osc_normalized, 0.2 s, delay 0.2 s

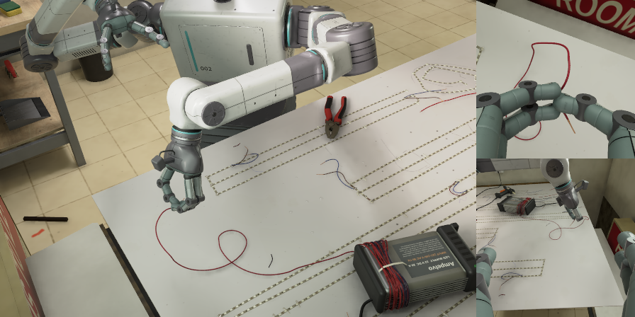R 437 -134 329, 66 65 -37, 71 -71 0, 126, tips 0 -75 146, 12 74 147, -12 74 147. L 743 46 137, 38 -13 -92, -44 -90 -5, 0, tips 0 6 129, 12 -3 131, -12 -2 130. Camera 1434 402 875, -74 -23 -63, -24 97 -7

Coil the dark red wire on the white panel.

[0.000, 0.000, 0.000, 0.000, 0.000, 0.000, -1.00, 0.000, 0.000, 0.000, 0.000, 0.000, 0.000, 0.000, 0.000, 0.000, -0.101, 0.012, -0.082, 0.089, 0.054, -0.200, 1.00, 0.000, 0.000, 0.000, 0.000, 0.000, 0.000, 0.000, 0.000, 0.000]
